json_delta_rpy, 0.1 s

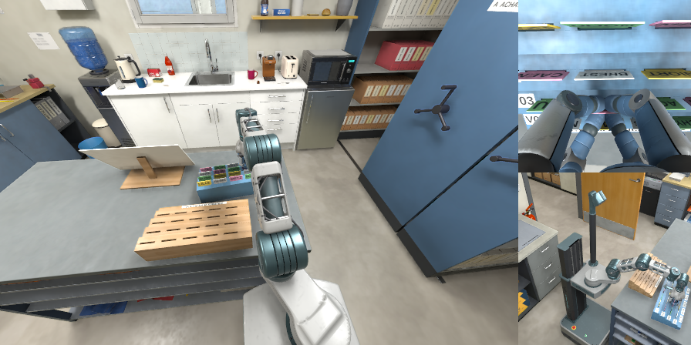R 699 153 99, 1 0 -100, 62 79 1, 2, tips 0 -10 157, 12 0 157, 0 11 157, -11 0 157. Base. Camera 22 156 703, 71 -6 -70, -9 -100 0

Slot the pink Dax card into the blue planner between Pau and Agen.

{"arm": {"position": {"x": 0.1, "y": 0.0, "z": -1.5}, "grip": 0.00}}
